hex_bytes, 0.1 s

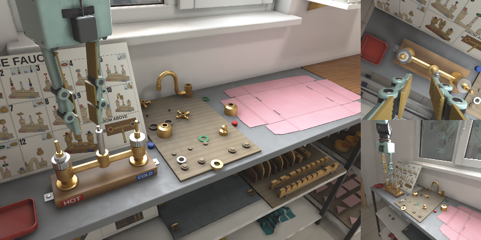R -180 307 452, -1 100 0, 68 1 74, 36. Camera 1303, 3 56 83, 100 -5 0

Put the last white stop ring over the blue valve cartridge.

76C90384C7FD7F9867CA7
